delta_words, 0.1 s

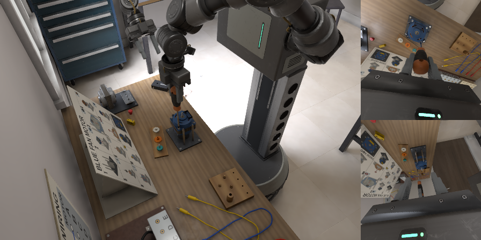R -147 617 935, 36 73 -58, 85 0 53, 51. L -45 624 687, 0 100 -1, 60 -1 -80, 32. Base. Camera 895, -4 74 68, 100 5 0

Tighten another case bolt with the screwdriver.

R right 0 L up 3 ccw 6 close 32 B500500500
